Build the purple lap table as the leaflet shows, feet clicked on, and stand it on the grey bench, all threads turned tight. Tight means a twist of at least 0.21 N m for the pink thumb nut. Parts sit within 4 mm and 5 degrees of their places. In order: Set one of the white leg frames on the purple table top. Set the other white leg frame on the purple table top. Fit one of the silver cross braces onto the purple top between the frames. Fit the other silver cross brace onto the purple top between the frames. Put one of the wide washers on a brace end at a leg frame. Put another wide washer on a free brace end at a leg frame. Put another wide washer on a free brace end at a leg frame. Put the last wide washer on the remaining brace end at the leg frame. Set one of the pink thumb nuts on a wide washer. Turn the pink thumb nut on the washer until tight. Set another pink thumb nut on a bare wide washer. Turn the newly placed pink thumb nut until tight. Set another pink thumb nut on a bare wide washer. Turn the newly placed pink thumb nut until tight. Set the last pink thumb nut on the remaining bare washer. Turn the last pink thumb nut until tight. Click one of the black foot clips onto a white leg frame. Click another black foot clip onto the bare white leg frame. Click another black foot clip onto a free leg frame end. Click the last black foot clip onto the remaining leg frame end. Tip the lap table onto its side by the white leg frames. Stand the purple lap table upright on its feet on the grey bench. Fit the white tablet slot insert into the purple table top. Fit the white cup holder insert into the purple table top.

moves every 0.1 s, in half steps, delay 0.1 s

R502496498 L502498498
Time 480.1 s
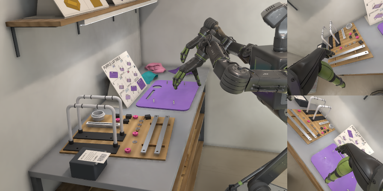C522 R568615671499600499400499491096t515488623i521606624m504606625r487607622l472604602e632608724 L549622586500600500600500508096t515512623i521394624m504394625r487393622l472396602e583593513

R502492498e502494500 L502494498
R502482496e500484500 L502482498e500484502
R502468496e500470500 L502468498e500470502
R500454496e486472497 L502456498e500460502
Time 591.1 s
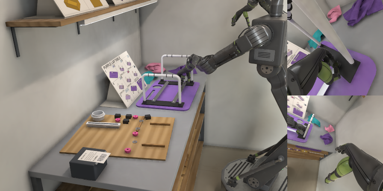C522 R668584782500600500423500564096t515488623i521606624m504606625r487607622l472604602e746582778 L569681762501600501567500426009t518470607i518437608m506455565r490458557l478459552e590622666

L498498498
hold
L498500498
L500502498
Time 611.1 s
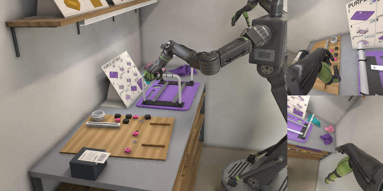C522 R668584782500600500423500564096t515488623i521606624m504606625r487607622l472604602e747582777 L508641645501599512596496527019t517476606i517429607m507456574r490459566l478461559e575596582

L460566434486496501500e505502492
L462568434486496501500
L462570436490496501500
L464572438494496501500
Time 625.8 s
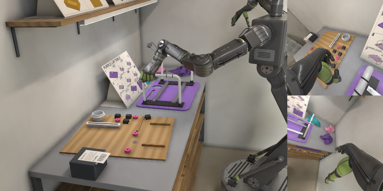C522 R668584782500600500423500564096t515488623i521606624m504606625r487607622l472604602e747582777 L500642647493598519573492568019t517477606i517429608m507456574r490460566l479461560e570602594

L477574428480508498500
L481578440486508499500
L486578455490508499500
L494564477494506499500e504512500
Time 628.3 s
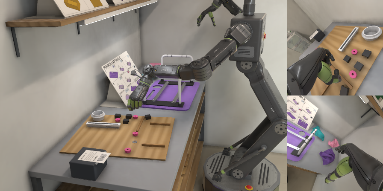C522 R613584802500600500409500542096t515488623i521606624m504606625r487607622l472604602e691582818 L484666617493600505561500579019t517477606i517429608m507456574r490460566l479461560e569607594

hold
hold
hold
hold
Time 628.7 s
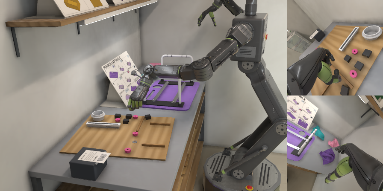C522 R613585802500600500409500542096t515488623i521606624m504606625r487607622l472604602e690583818 L483666618494600505561500579019t517477606i517429608m507456574r490460566l479461560e568607595

hold
hold
L501500484
L499502464500502500500
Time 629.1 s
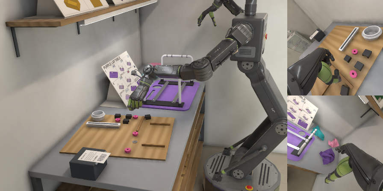C522 R613584802500600500409500542096t515488623i521606624m504606625r487607622l472604602e690583818 L484666617493600505561500579019t517477606i517429608m507456574r490460566l479461560e568607595

L502504440500504500500
L501508422498508498500
L500510410498514498500
L501512406498518498500
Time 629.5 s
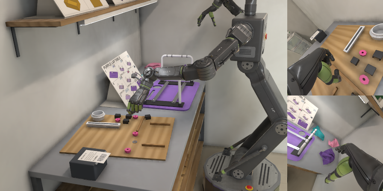C522 R613584802500600500409500542096t515488623i521606624m504606625r487607622l472604602e690583818 L483668603495600505565500576019t517477606i517429608m507456574r490460566l479461560e573604588

L501512404496520498500
L499514403496520498500
L499514403496520498500
L501518408496520498500
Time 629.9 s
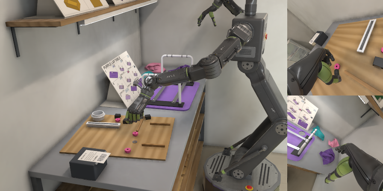C522 R613584802500600500409500542096t515488623i521606624m504606625r487607622l472604602e690583818 L483672582498600503575499566019t517477606i517429608m507456574r490460566l479461560e576601583

L501522420496518498500
L502528438496514498500
L501526466
L501524488
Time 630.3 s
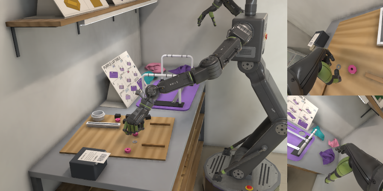C522 R613584802500600500409500542096t515488623i521606624m504606625r487607622l472604602e690583818 L483678566500600502583499556019t517477606i517429608m507456574r490460566l479461560e575603586

L502516496498502502500
L502508500
L502500500500500500500
hold
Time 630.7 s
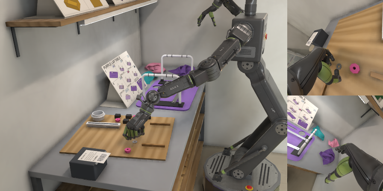C522 R613584802500600500409500542096t515488623i521606624m504606625r487607622l472604602e690583818 L483682565500600501583500555019t517477606i517429608m507456574r490460566l479461560e575605587

hold
hold
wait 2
L504498502
hold
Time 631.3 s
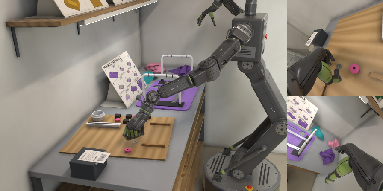C522 R613584802500600500409500542096t515488623i521606624m504606625r487607622l472604602e690583818 L483682565500600501583499556019t517477606i517429608m507456574r490460566l479461560e575605587

hold
hold
L502506500
L502516502
L502520502
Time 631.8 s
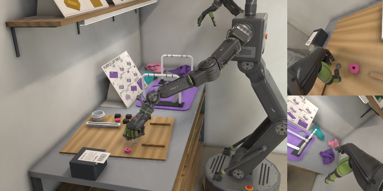C522 R613584802500600500409500542096t515488623i521606624m504606625r487607622l472604602e690583818 L483683565500600501583499556019t517477606i517429608m507456574r490460566l479461560e574606588

L502516500
L502510500
L502506500
hold
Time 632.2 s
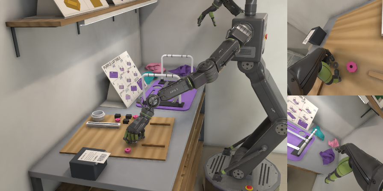C522 R613584802500600500409500542096t515488623i521606624m504606625r487607622l472604602e690583818 L483687565500600501583499556019t517477606i517430608m507456574r490460566l479461560e573608590

hold
hold
Lt500495500i500505500
hold
Li500505500
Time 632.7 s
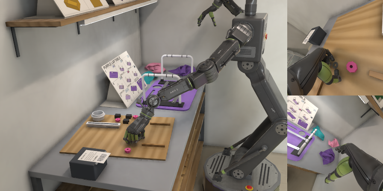C522 R613584802500600500409500542096t515488623i521606624m504606625r487607622l472604602e690583818 L483687565500600501583500556016t517475606i517432608m507456574r490460566l479461560e573608590

Lt500498500i500505500
hold
Lt500503500i501505500
Lt500502500i500500501
